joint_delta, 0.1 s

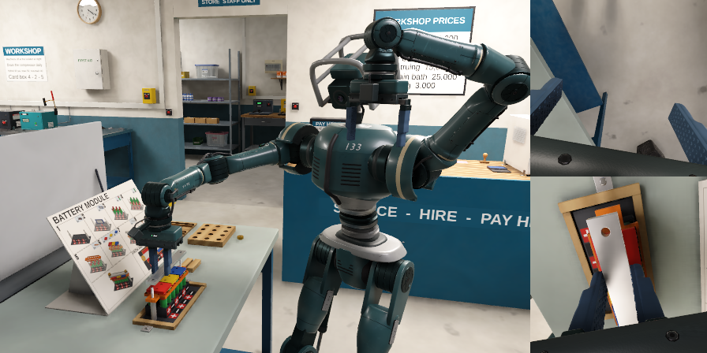R joints 80 19 -79 49 -103 90 -5, 616 -182 120, -1 -1 -100, 56 -83 1, 25. L joints -8 138 44 99 -36 104 -141, 330 255 493, 0 0 -100, 0 100 0, 110. Torso joints 455. Base. Camera 1078 711 610, -67 -71 -23, -73 68 1

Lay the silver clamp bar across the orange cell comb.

R499494499492498495496475 L500499500500500500500500 B500500500
